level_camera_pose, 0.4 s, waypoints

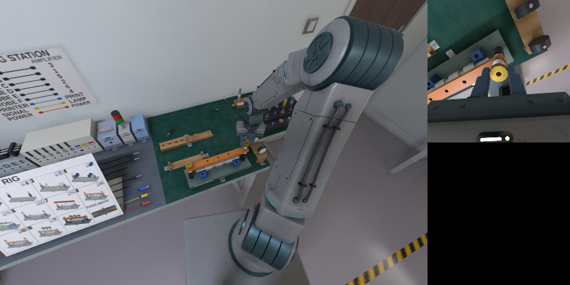R 152 615 484, 0 100 0, 100 0 -5, 29. Base. Head -9 52. Camera 773, 0 78 62, 100 0 0
R538654371500600500600500495029 B500500500 E500500

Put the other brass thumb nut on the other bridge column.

R538655371500600500600500495019 E501500
